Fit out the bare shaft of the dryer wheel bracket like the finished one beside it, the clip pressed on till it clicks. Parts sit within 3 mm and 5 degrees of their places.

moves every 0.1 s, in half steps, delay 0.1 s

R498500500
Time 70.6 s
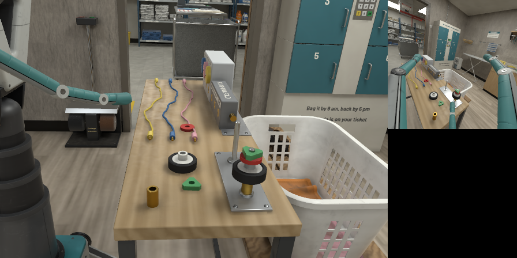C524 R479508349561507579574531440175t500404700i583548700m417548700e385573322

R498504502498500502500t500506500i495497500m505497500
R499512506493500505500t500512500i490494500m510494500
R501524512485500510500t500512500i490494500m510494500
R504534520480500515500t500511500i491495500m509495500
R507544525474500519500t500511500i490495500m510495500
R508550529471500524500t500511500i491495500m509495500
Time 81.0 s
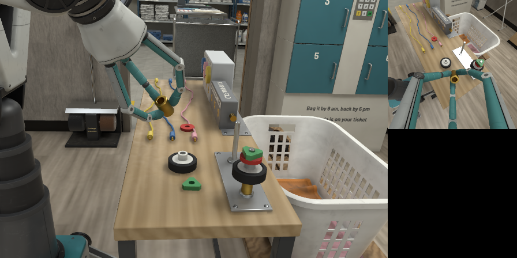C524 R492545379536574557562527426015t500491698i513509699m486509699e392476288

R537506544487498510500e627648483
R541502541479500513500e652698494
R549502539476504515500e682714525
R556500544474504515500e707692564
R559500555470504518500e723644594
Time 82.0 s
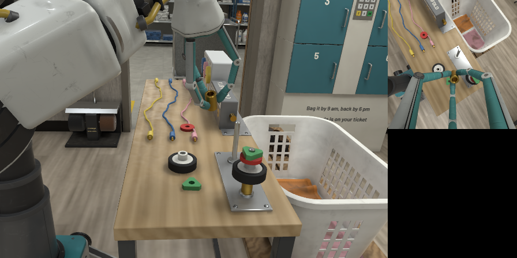C524 R515548401516595526557513419015t500491698i513510699m486509699e466520316

R572510578460500523500e621410637
R563528569466500520500e591422618
R553548554475500513500e561440593
R534556532487500506500e533462555
R516550512e515476526
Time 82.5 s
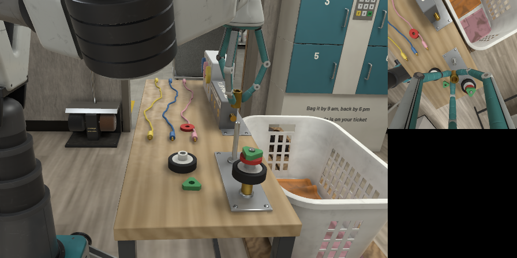C524 R528554415500600501556501417015t500491699i513509699m486509699e485504339

R502534500500500500500e505488507
R498516496
hold
hold
hold
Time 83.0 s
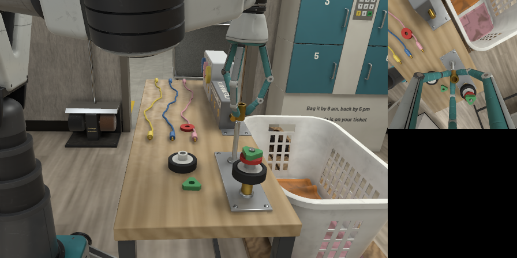C524 R530560416500600500556500417015t500491699i513509699m486509699e485502338

R496504502
R495508505
R495512507
R495516505
R496520500
R496524498
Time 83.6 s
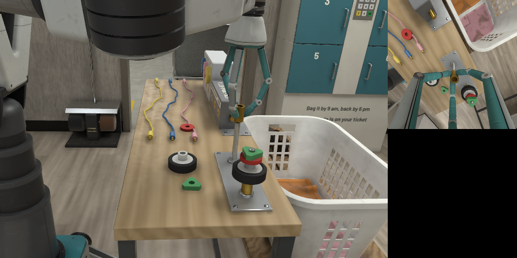C524 R529562417500600500556500417015t500491699i513509699m486509699e485504339

R498538498
R498554498
R498570498
R498578498
R498578498
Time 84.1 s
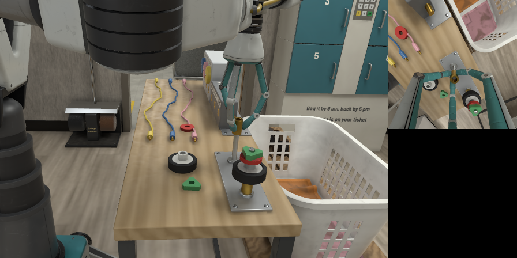C524 R529572417500600500556500417016t500491699i513509699m486509699e484509339

R498576498t499510497m525491490
R498560498
R498542498
R498522498
hold
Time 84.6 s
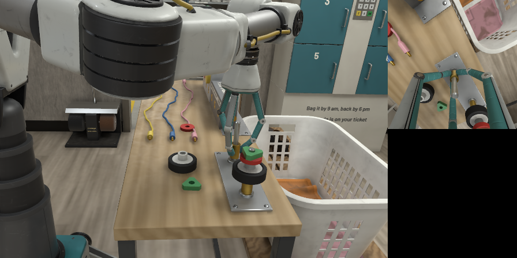C524 R529585417500600500556500417016t500491699i514509699m486510699e483514339

hold
R498504498t499507498i483493494m519492493
Rt500502499i494498498m506497498
Rt500499500i501500500m499500500
R498502498t500499500i501501500m499501500
R498486498t500498500i501501500m499501500
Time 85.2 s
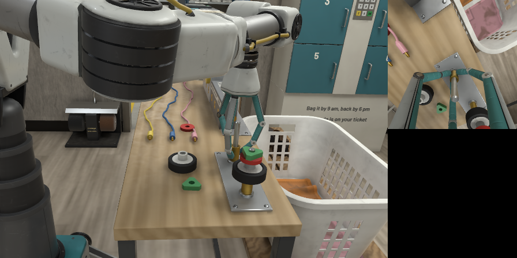C524 R529586417500600500556500417019t500489699i515510699m484510699e483515339

R498460496t500498500i501501500m499501500
R498426498t500493500i505503500m496503500
R496400498t500486500i510505500m491505500
R496382498t500482500i514507500m486507500
R490380497t500481500i515508500m484508500
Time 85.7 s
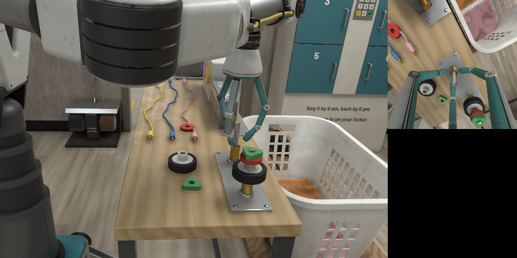C524 R529571417500600500556500417044t500474699i525515699m475516699e484508338

R465406490t500482500i515508500m484508500
R433446482t500483500i515509500m485508500
R409494477t500487500i512507500m488506500
R396530474t500492500i506503500m494503500
R398554476i501500500m499500500
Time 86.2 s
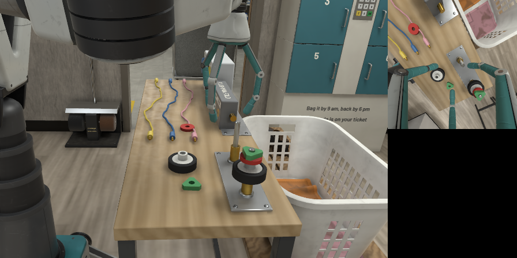C524 R518560415501600500556500417091t500450699i545527699m454526699e482503334

R407564477m501499500
R421570479
R438574483m501500500
R458566489
R477554495
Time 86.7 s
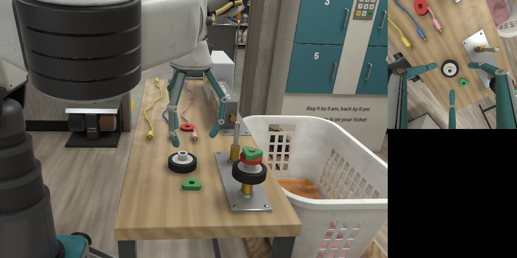C524 R500576410500600500556500417092t500448699i546526699m455526699e475512324

R490532497
R496516498
hold
hold
R498500498
R498502498t500503500i497499500m502499500
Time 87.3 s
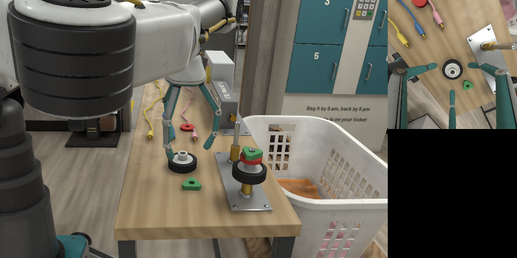C524 R499580410500600500556500417092t500448699i545526699m455526699e474514324

R498516498t500505500i496498500m504497500
R498534498t500505500i496497500m504497500
R498548498t500505500i496497500m504497500
R498548498t500505500i496497500m505498500
R498538498t500505500i496498500m505498500
R498526498t500505500i496498500m504498500
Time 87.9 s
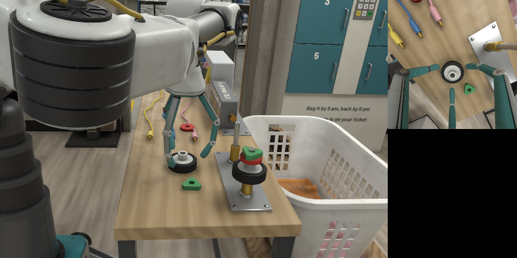C524 R499587410500600500556500417076t500457699i539522699m461522699e473518324

Rt500505500i496498500m504497500
Rt500505500i496498500m504497500
R498502498t500505500i496498500m504498500
Rt500505500i496498500m504498500
Rt500499500i500499500m504498500
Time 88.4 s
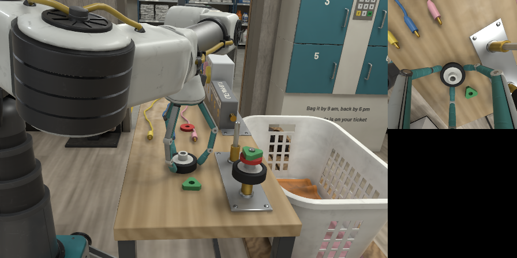C524 R499590410500600500556500417063t500464700i534520700m467519700e473519324

Rt500505499i493495499m507496499
Rt500512497i484491496m515491496
Rt500519495i477488494m521488494
Rt500518496
R498496498t500516497i479487495m520488495
R498478498i479486495
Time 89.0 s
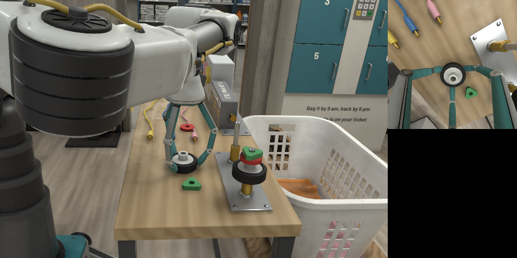C524 R499590410500600500556500417060t500466698i532520699m469518699e473519324

R498454498
R502420500e515460506
R510394501
R529382505
R549386508
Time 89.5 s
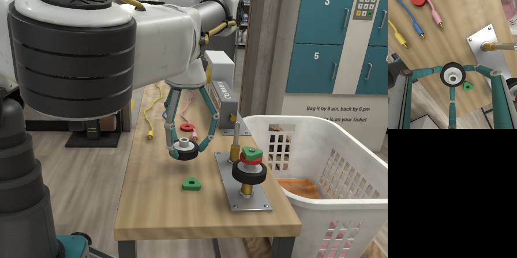C524 R500579410500600500556500417060t500465699i533519699m469518699e474513324

R576410513
R595436517
R605466520
R605486518
R588498514
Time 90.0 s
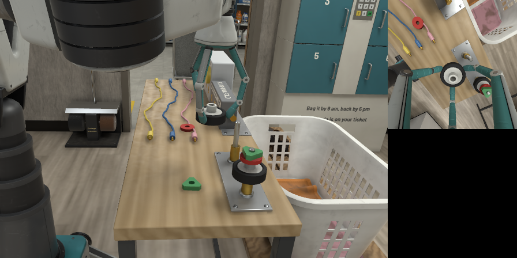C524 R518560414499600500556501417060t500465699i533519699m469518699e482504334

R566502510
R535502506
R514502500
hold
R498500496
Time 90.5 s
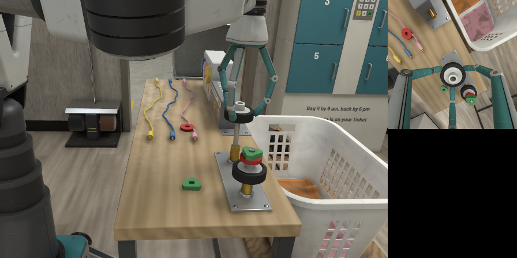C524 R530561416499600500556500417060t500465699i533519699m469518699e485503339

hold
hold
R496506498
R494514499
R494520499
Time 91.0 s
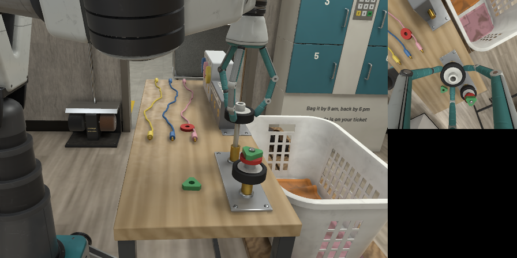C524 R530562416500600500556500417060t500465699i533519699m469518699e485504338

R496524498
R498534498
R498548498
R498560498
R498564498
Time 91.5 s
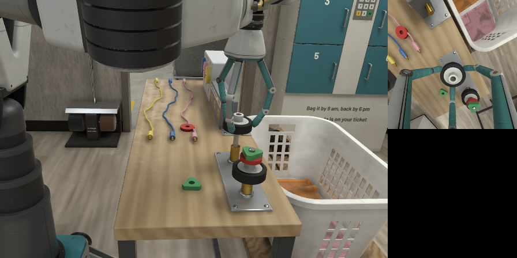C524 R529570416500600500556500417060t500465699i533519699m469518699e484508338

R498554498
R496540498
R498522498
Ri479485494m520487494
hold
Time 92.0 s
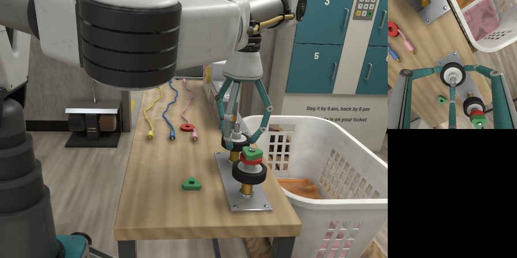C524 R529578416500600500556500417060t500465699i533519699m469518699e484511338

hold
Rt500508499i489493498m510494498
R498504498t500501500i500501500m500500501
Rt500499500i501501500m499501500
R498500498t500499500i501501500m499501500
R498482498t500498500i501501500m499501500
R498458498t500498500i502501500m498501500
R498424498500498500500t500495500i504502500m496502500
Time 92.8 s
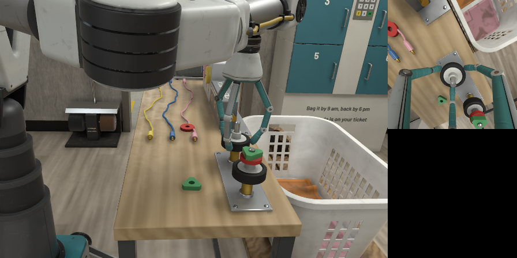C524 R529577416500600500556500417065t500462699i535521699m467520699e484510338

R495402505500496500500i502501500
R479404529
R462426557500496500500
R446468585500496500500
R439506598500496500500
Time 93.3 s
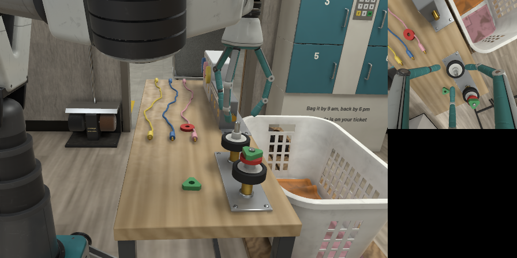C524 R526559422500600500558500419073t500458699i537522699m463521699e487503343

R436534604500496500500
R436542602500496500500
R437544598500496500500
R439544594502496500500
R442548589502496500500
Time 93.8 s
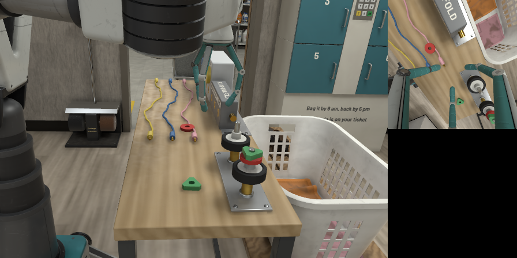C524 R514565442500600499560500420073t500458699i537522699m463521699e491506356

R448552585502496500500
R453556576
R457560565500496500500
R467556548
R479546529
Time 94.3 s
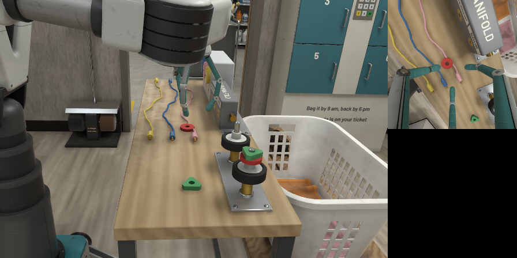C524 R503578461500600500563500422073t500458699i537522699m463521699e493514373

R489530511
hold
hold
hold
R500514496t500502500i498499500m502499500
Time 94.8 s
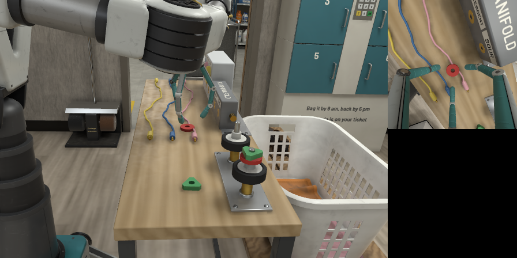C524 R501583464500600500563500422073t500458699i537522699m463521699e493516374

R500528496t500505500i496497500m504497500
R500540496
R498540498t500504500i496498500m504497500
R498532498t500504500i496498500m504498500
R498520498t500504500i496498500m504498500
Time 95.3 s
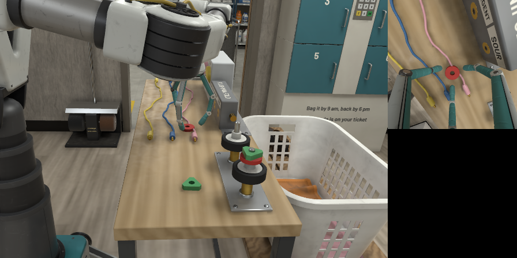C524 R501590464500600500563500422060t500464699i532519699m469518699e492519374

R498510498t500504500i496498500m504498500
Rt500504500i496498500m504498500
Rt500504500i496498500m504498500
Rt500504500i496498500m504498500
Rt500504500i496498500m504498500
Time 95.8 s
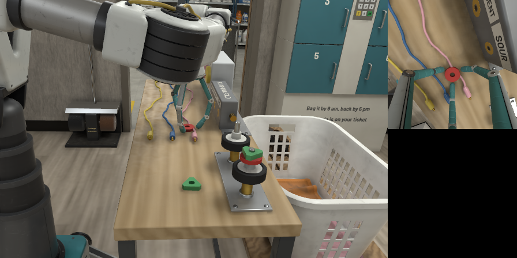C524 R501591464500600500563500422046t500471699i526515699m475515699e492520374

Rt500504500i496498500m504498500
Rt500504500i496497500m504498500
Rt500504500m504497500
Rt500502500i496498499m504497499
R498498498t500508498i488493497m512493496
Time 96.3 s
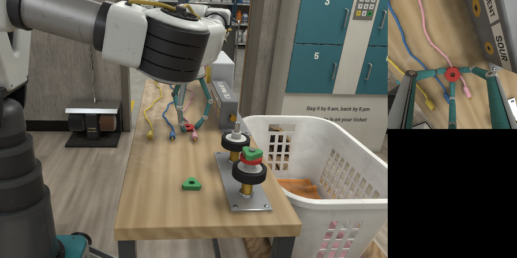C524 R501591464500600500563500422039t500474699i523514700m478513700e492520374

R498482498t500515495i480489493m519489493
R498458496t500516495i479488493m520488493
R499424494
R503400490i480487493
R512386478i480486493m520489493
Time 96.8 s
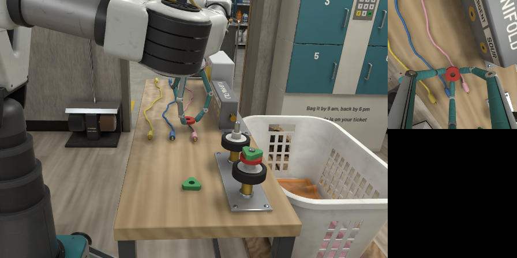C524 R501583463500600500563500422036t500476698i522514699m479512699e493517374

R520388461
R531404440
R541426423
R550454410
R553474405
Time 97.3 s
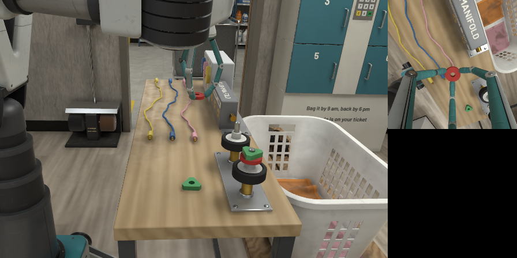C524 R509561451500600500563500422036t500476698i522514699m480512699e493504363

R553490403
R553500403
R553504403i480486492m520490493
R553506403
R553506405
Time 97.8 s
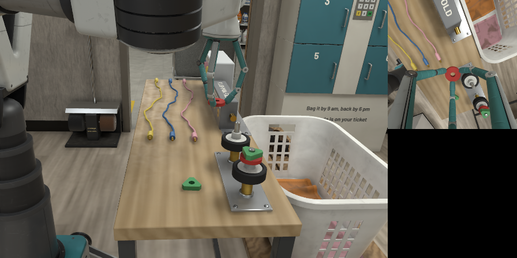C524 R521561431500600500563500422036t500476698i522513699m480513699e489504347

R550506410
R542504427
R530504444t500511497i482491494m515489495
R516502468t500509498i485493495m512491496
hold
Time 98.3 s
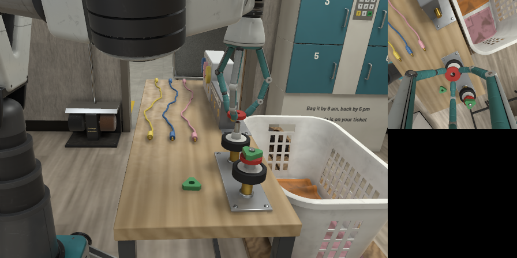C524 R529562416500600500563500422037t500476699i522512699m480513699e485504338

hold
hold
R496506500
R496514498t500511497i484492495m513491495
R496520498m514491495
R498522498i484491495
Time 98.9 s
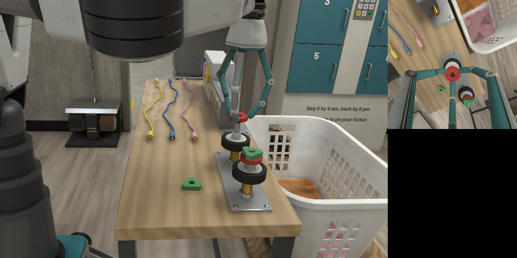C524 R530563416500600500563500422037t500475699i522513699m480512699e485504338

R498524498t500512497i484490495m515491495
R498526498i483490495m516491495
R498528498
R498526498i482489494
R498518498t500513496m517490494
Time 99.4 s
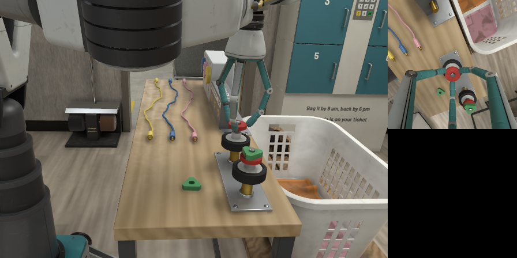C524 R530568416500600500563500422037t500475699i522513699m480512699e484507338

Ri481489494
hold
Rt500513497m518488494
hold
Rt500510497i485492495m513491495
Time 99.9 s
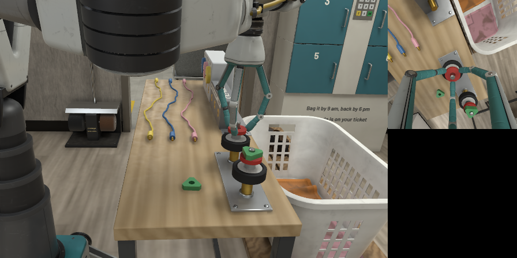C524 R530570416500600500563500422036t500476698i522513699m480513699e484507338

R498502498t500504499i495497499m505497499
Rt500499500i501500500m500501500
Rt500499500i501501500m499501500
R498500498t500499500i501501500m499501500
R498484498500496500500t500498500i502501500m498501500
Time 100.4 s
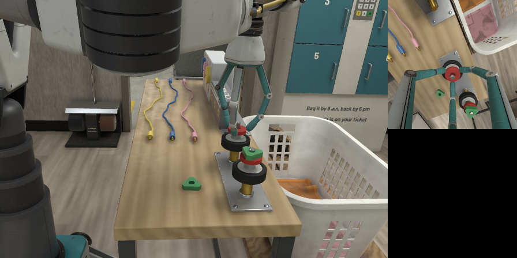C524 R530570416500600500563500422040t500474699i524513699m478514699e484507338

R496462496500492500500t500495500i504502500m494503500
R486434488502486500500t500494500i504502500
R475426475502482500500t500496501i503502500
R452456451500480500500m498500500
R436500433500478500500m499500500
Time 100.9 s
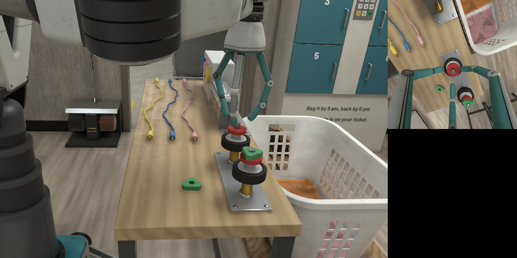C524 R528562415500600500568500427052t500468699i528516699m472517699e484504336

R424540422500478500500
R424558420500476502500
R429562426500478502500t500499500
R434566433500478502500
R443570442500480500500
